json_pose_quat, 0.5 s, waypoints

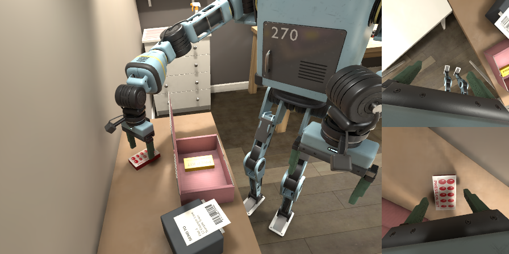R 609 -280 47, 5 1 -100, 7 -100 -1, 86. L 511 245 186, 0 0 -100, 0 -100 0, 110. Base. Camera 910 272 579, -57 -57 -60, -67 74 -6
{"right": {"position": [0.609, -0.280, 0.047], "rotation": [0.003, -0.999, -0.033, -0.025], "gripper": 0.086}, "left": {"position": [0.511, 0.245, 0.186], "rotation": [0.000, -1.000, -0.001, 0.000], "gripper": 0.110}, "base": [0.000, 0.000, 0.000]}

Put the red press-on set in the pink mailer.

{"right": {"position": [0.612, -0.279, 0.014], "rotation": [0.003, -0.999, -0.038, -0.025]}, "left": {"position": [0.511, 0.245, 0.185]}}
